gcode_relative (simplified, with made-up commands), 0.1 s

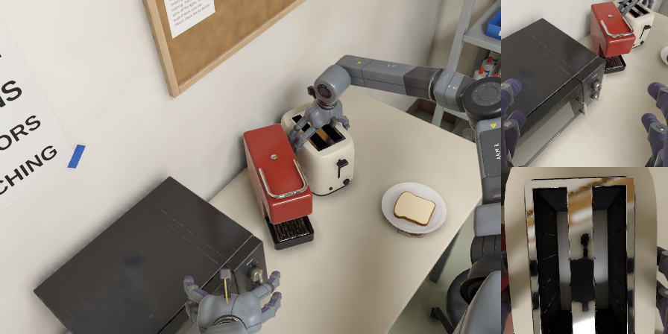R 610 -698 164, 19 -15 -97, -61 -79 0, 151, tips 23 -90 172, 22 86 174, -22 89 172, -22 -93 170. L 539 4 417, 37 -64 -67, -89 -46 -5, 151, tips 22 88 176, 22 -88 176, -22 -88 176, -22 88 176. Camera 243 354 1301, 34 -56 -75, -90 -42 -9

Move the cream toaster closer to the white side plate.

T1 G91 G1 X-1.6 Y0.3 Z1.0 A0.0 B0.0 C0.0 S141.9
T2 G91 G1 X0.0 Y-0.1 Z0.0
